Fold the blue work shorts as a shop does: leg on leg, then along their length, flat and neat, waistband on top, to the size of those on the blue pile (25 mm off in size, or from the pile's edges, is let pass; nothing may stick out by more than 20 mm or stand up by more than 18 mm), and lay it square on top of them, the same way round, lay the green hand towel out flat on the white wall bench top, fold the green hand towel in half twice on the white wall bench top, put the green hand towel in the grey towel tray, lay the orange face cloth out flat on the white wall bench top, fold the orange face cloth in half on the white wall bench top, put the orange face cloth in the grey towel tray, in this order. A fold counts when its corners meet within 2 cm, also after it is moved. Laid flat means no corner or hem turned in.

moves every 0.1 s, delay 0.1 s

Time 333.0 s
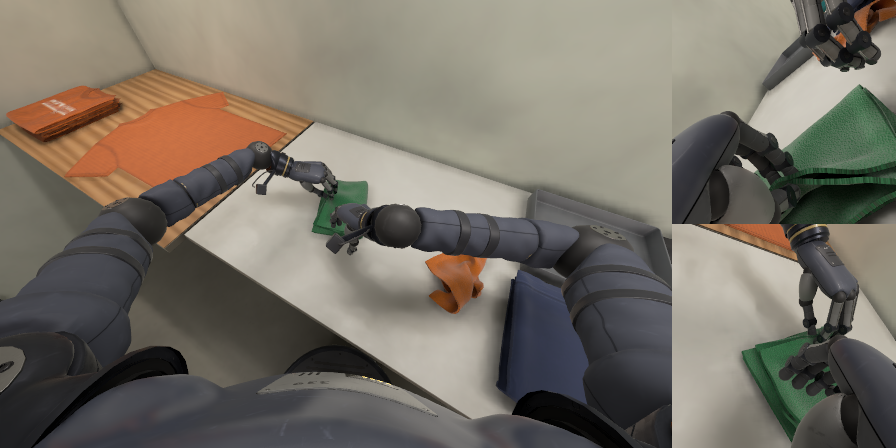C554 R504619326487599504458491591070t514505624i521589625m504589625r487590622l473592608e601580293 L493627368544590504411543515000t517456622i522441625m505440625r487445622l472443609e408582309 E506554

hold
L500503500
L500505499500500499500
L500507499500500498500
L499506500500500498500
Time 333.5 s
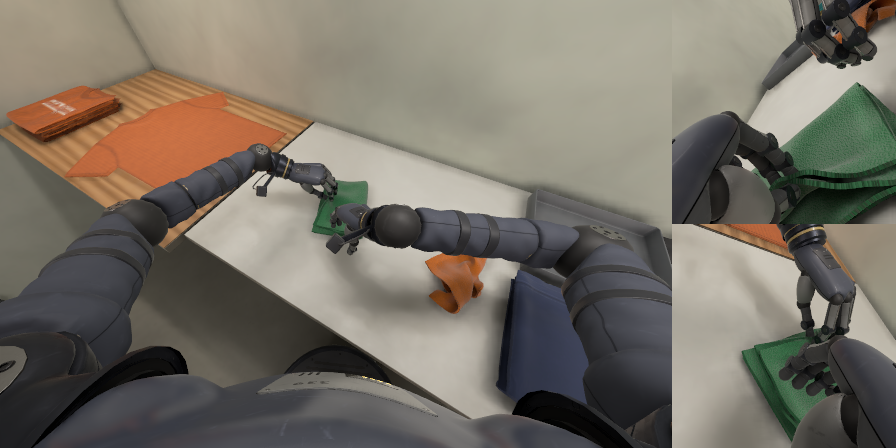C554 R504619326487599504458491591070t514505624i521589625m504589625r487590622l473592608e601580293 L493629368545589504412544515000t517456622i522441625m505440625r487445622l472443609e408583308 E506554

L499506500499500498500
L499507500
hold
hold
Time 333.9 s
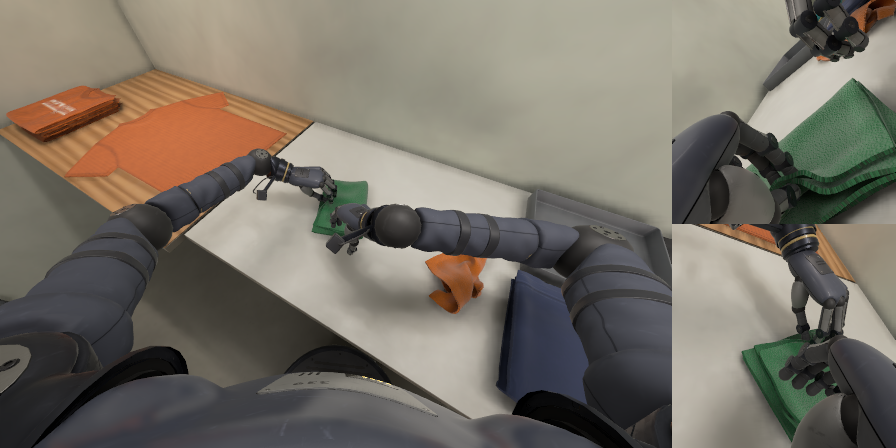C554 R504619326487599504458491591070t514505624i521589625m504589625r487590622l473592608e601580293 L492631368547588503412546514000t517456622i523441625m505440625r487445622l472443609e409585308 E506554

hold
L501495499501501500500
L501491499
L501489499500502501500
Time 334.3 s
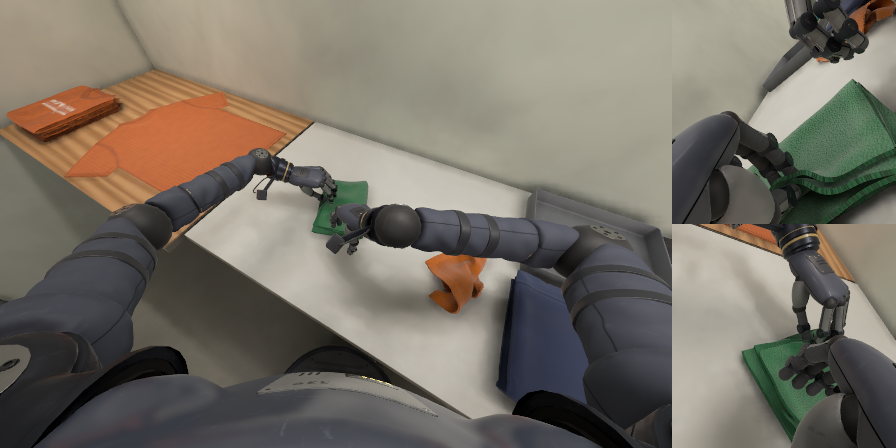C554 R504619326487599504458491591070t514505624i521589625m504589625r487590622l473592608e601580293 L493630368547588503413546515000t517456622i523441625m505440625r487445622l472443609e409584308 E506554

L501489498
L501491496500502501500
L499494494500503500500
L498498494
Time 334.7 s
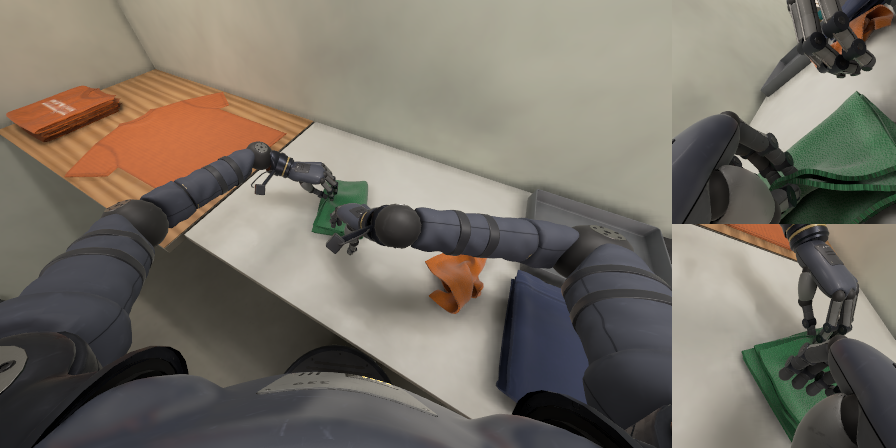C554 R504619326487599504458491591070t514505624i521589625m504589625r487590622l473592608e601580293 L493626366546589501413545518000t517456622i523441625m505440625r487445622l472443609e408583308 E506554

L497503495
L498507497500501499500
L498509498
L499511499e502502500
